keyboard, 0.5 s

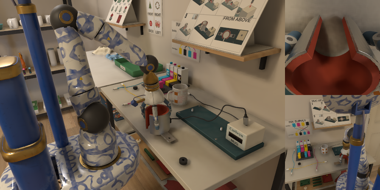R 34 498 807, 10 99 5, 4 -6 100, 99, tips 0 -57 147, 49 28 147, -51 30 147. Base. Camera 561, -2 43 90, 100 6 0

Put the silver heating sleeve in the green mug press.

> d62 r43 w8 x15
